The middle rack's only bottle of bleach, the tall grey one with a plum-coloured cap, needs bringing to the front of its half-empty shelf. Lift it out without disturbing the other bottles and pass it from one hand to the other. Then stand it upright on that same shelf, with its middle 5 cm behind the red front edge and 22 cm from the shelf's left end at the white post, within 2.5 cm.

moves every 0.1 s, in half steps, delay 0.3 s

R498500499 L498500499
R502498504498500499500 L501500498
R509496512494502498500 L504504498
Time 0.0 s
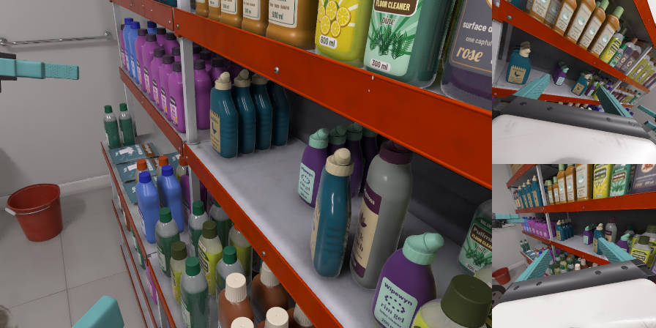C528 R466553297533507594594483469110e364516251 L423542404600507500502472404110e356513320

R523496525488504496500 L511510496503504500500
R539496542481506496460 L518514493506506499480
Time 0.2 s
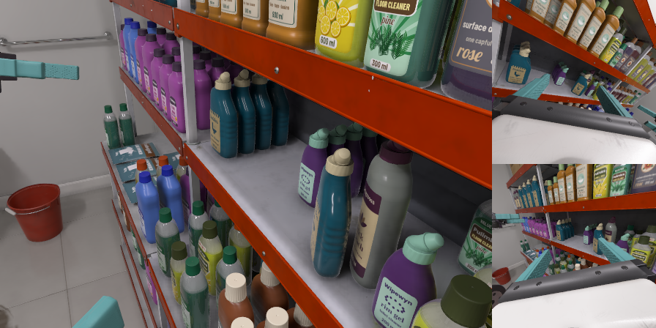C528 R466553297533507594593483469110e364516250 L423543404600507500502472404110e356513320

R553496560477510498460 L529522492506506499500
R561498571474512498460 L536528489507508500500
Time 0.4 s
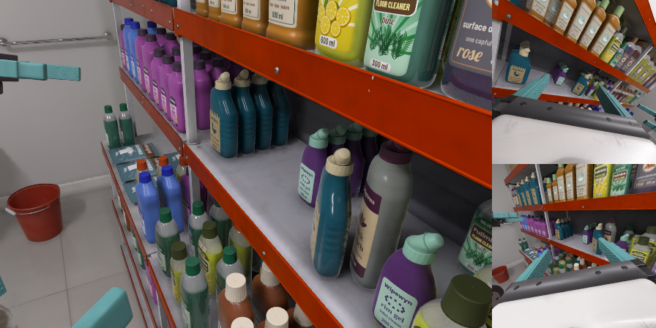C528 R470553301535513593593479468110e364516251 L425544404600507498500473404100e356513321

R565504577473514499500 L544534488508512499500
R565508579476518502500 L551542486510512500500
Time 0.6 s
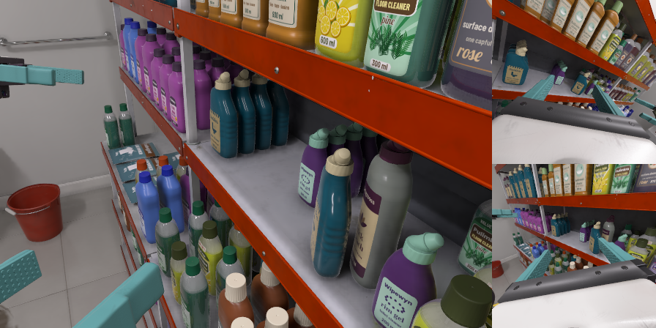C528 R475553306537519591592476467110e365515252 L428546403600507497499475403090e356512323

R564510581481522506470 L555544484510512500500
R564514578487526508500 L554542481511514498500
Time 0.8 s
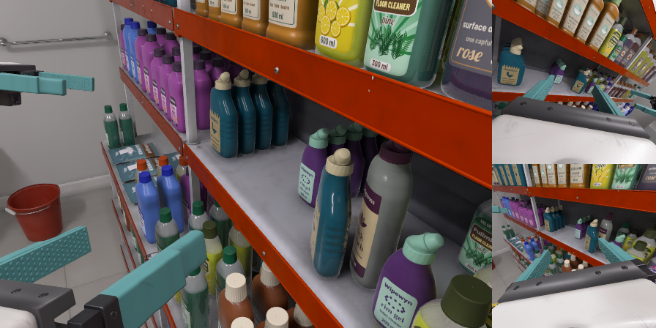C528 R484553318543531585589472465085e368514252 L434551401599507491493479402090e357512326

R559516575491528508500e547488518 L555544484511514498500
R554516571497530508500e548488519 L555544484510514500500
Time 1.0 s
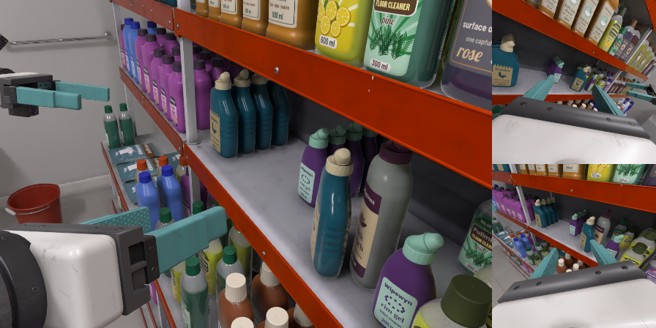C528 R490554325547536580588472461066e373512253 L439555400599507488490482402090e359511331

R550512563504532505500 L555544484510514500500
R543508553508532503500 L553544483511512498500
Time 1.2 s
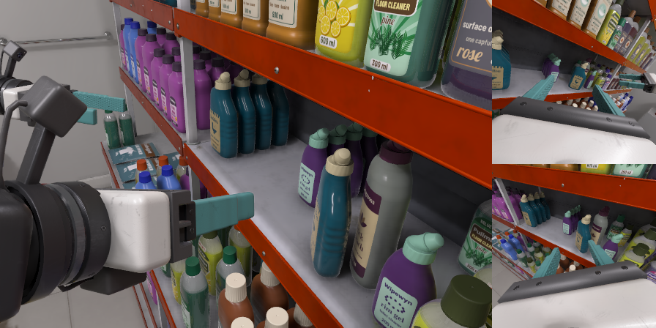C528 R497556333554541574584473454066e378511255 L446560398598507483484487402090e362511336

R535502539510530500500 L550540483510512500500
R528498526511528498500 L545536484510512500500
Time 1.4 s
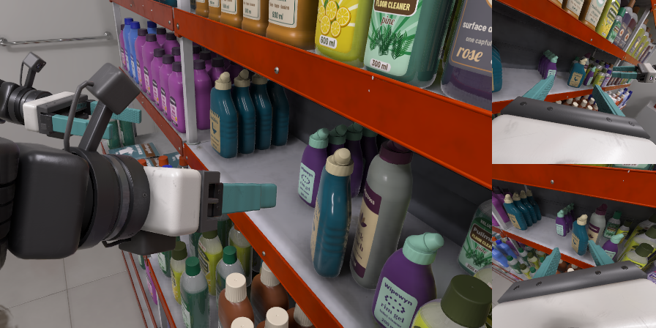C528 R502558341561542567579476444066e384510256 L452565397597508478479490403090e366510342

R524494518512524497500e572498461 L537530488508510499500
R521492516515524494500e583500457 L530524490506506499500
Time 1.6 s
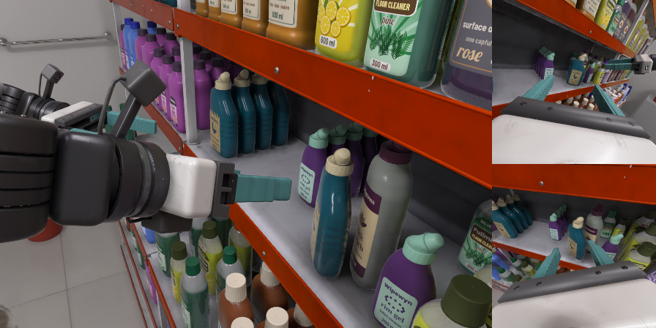C528 R507559346568540561572478434066e389509257 L458570395596509474474494404090e370510348

R521494518515524494500 L522516491504504501500
R522488514514524491500 L512510494504504501500
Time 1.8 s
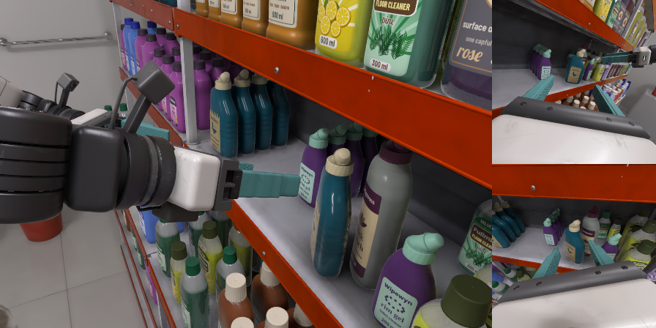C528 R510558349575536555564481425066e396509253 L464574394595509469470498405090e374511352

R522486507516524489500 L505504496
R524486505517524488500
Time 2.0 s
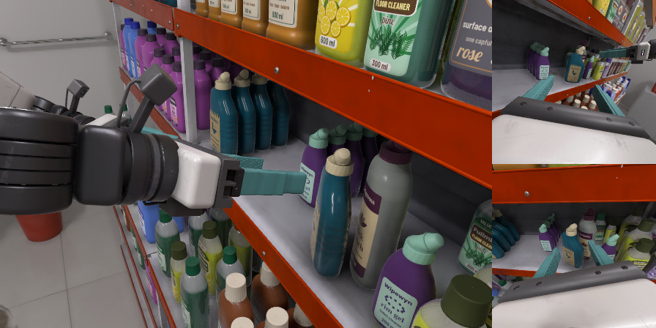C528 R513557351581530550556484418066e404509251 L466576393594510468468500405090e376511354

R526484505517524488500
R529482505518524489500
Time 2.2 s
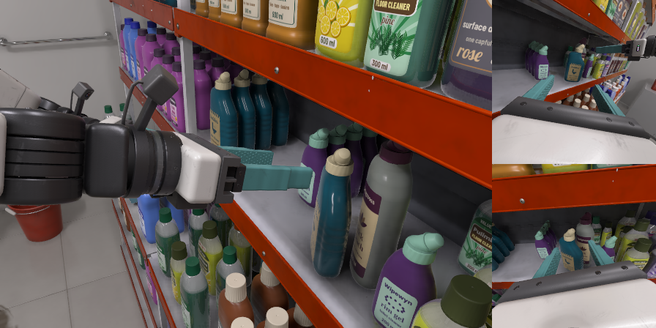C528 R515556352585526545550487414066e411510251 L467577393594510468467500405090e377511355

R539482505518524486500
R549484505516524485500
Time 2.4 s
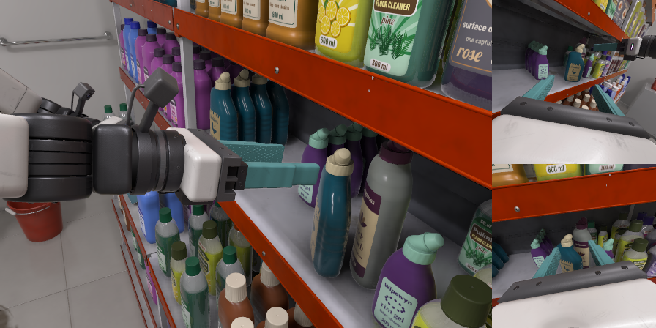C528 R519554353591518537539492408066e420511252 L467577393594510468468500405090e377511355

R552488504513518490500
R545492504508510493500
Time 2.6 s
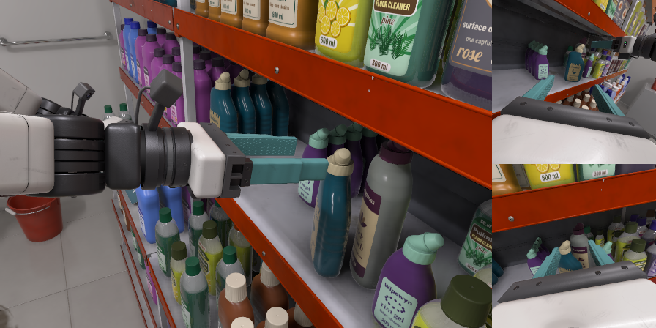C528 R522553354594513531532495405066e430514255 L467577393594510468468500405090e377511355

R530494500
R514496501 L498498496
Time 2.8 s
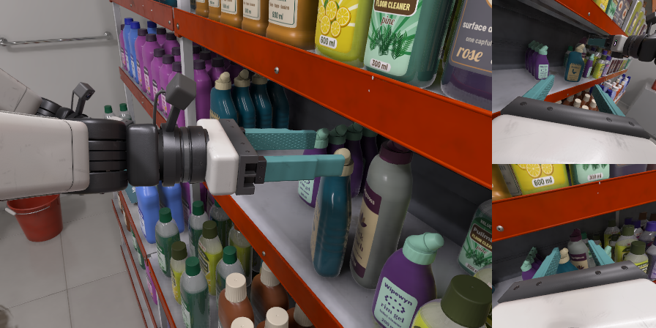C528 R529552355597508525525499403066e439517258 L467577393594511468468500405090e377511355

R503498500501500498500
hold
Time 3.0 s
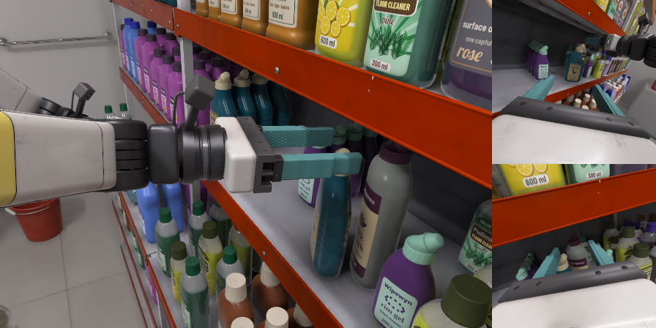C528 R533551355597506523523500403066e442518260 L467577393594511468468500405090e377511355

R498498496
hold
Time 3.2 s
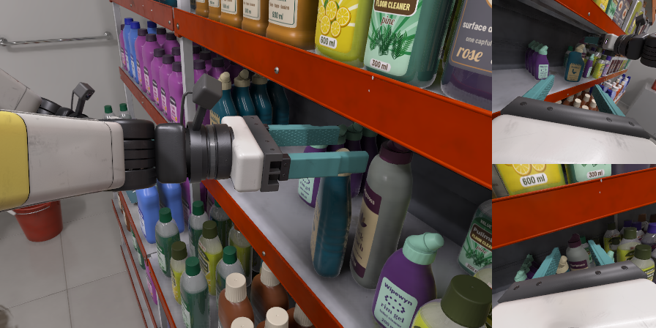C528 R533551356597505523523500403066e443519260 L467577393594510468468500405090e377511354

hold
hold
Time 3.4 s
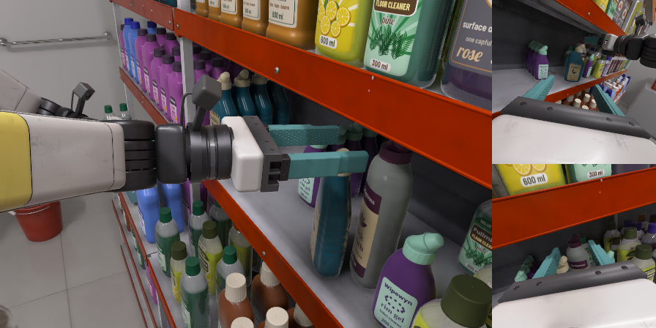C528 R533551355597505523523500403066e443519260 L467577393594511468468500405090e377511355

L497498498
R496496495 L495498496
hold
L498498496
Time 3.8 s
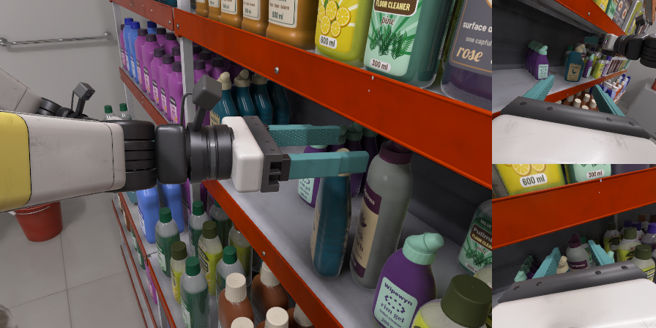C528 R533551355597505523523500403066e443519260 L467577393594511468468500405090e377511355

hold
hold
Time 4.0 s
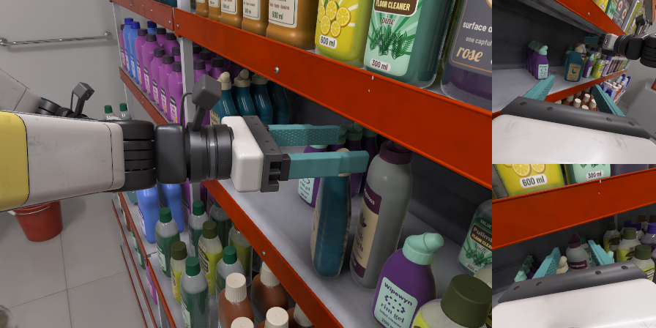C528 R533551355597505523523500403066e442518260 L466577393594510468468500405090e377511354

R507500500
R520500503
R538502506
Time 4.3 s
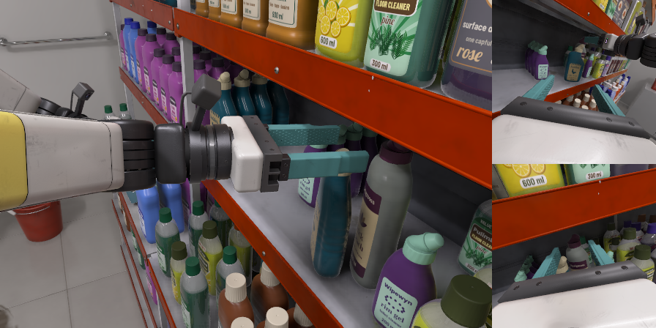C528 R533551355597505523523500403066e442519260 L467577393594511468468500405090e377511354

R550502510
R554502511
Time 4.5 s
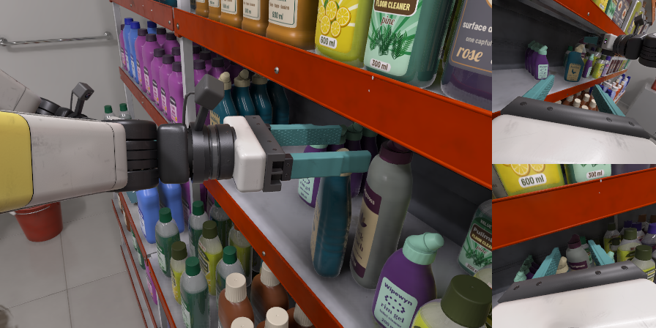C528 R535551356597505523523500403066e444519260 L467577393594511468468500405090e377511354

R553502510
R542500507
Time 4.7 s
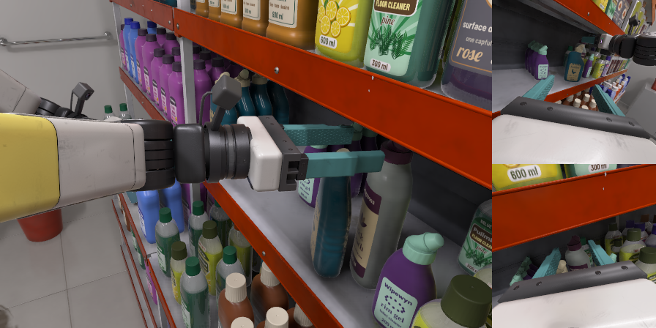C528 R541552357597505523523500403066e448522262 L467577393594511468468500405090e377511354

R531500506500500500460
R516500502500500500460
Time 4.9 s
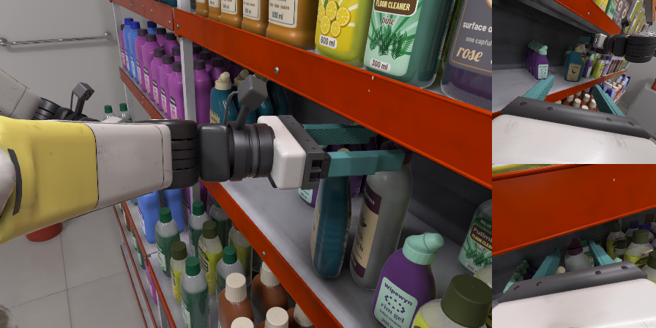C528 R549552359597506523523500403066e452524263 L467577393594511468468500405090e376511354

R504498498500500500460
hold
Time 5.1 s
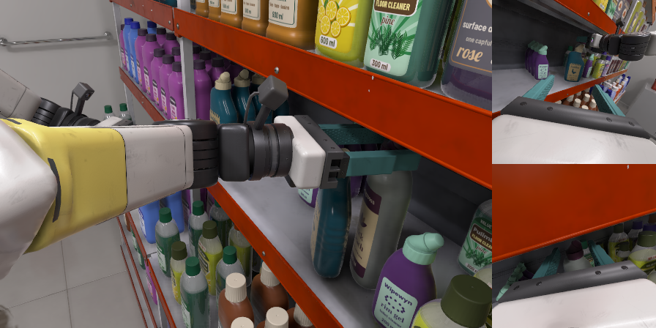C528 R552553360597506522523500403066e455526264 L467577393594511468468500405090e376511354

hold
R498500496501500498460
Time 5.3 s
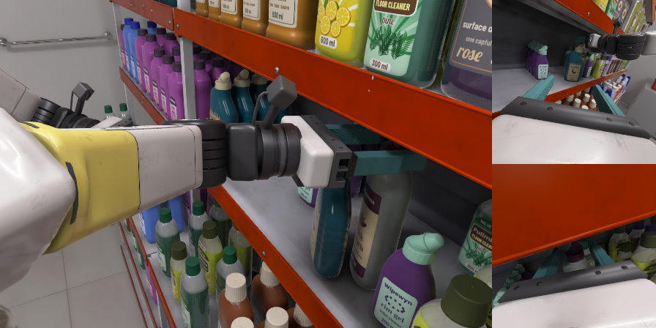C528 R552552360597506523523500403066e455526265 L467577393594511468468500405090e376511354

R498498496501500498490
R498500499500500500490
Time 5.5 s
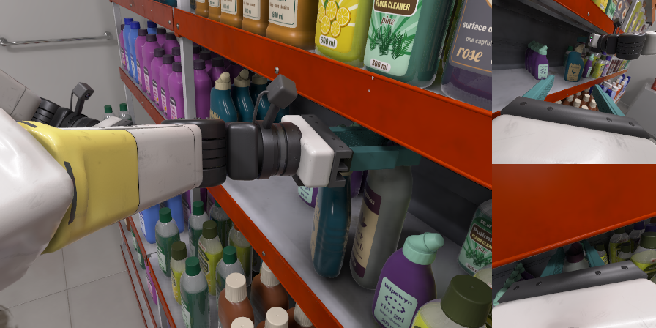C528 R552552360597506523523500403039e455526265 L467577393594510468468500405090e376511354

R498500499500500500490
hold
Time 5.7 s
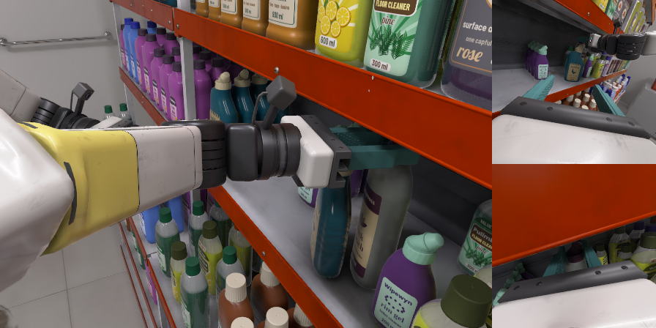C528 R552552360597505523523500403039e455526265 L467577393594510468468500405090e376511354

hold
hold
